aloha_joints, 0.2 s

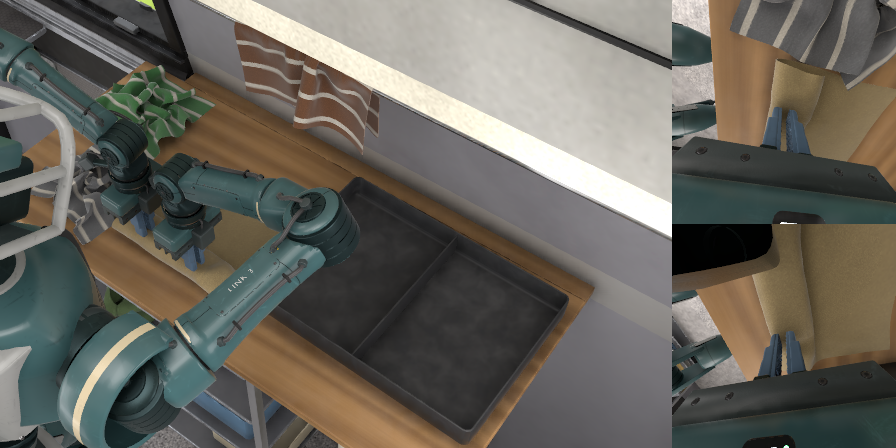R joints 108 15 -111 112 101 -69 3, 352 -9 41, 0 1 -100, 100 -1 0, 8. L joints 114 33 -120 123 99 -66 -7, 355 111 40, 1 0 -100, 100 -1 1, 9. Torso joints 320. Base. Camera -255 -763 1290, 51 38 -78, 60 -80 0
[1.996, 0.568, -2.092, 2.147, 1.725, -1.151, -0.124, 0.08, 1.881, 0.269, -1.931, 1.960, 1.756, -1.205, 0.045, 0.08, 0.320, 0.000, 0.000, 0.000]

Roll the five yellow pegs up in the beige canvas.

[1.987, 0.566, -2.091, 2.122, 1.728, -1.154, -0.147, 0.08, 1.872, 0.268, -1.933, 1.936, 1.756, -1.208, 0.023, 0.08, 0.319, 0.000, 0.000, 0.000]
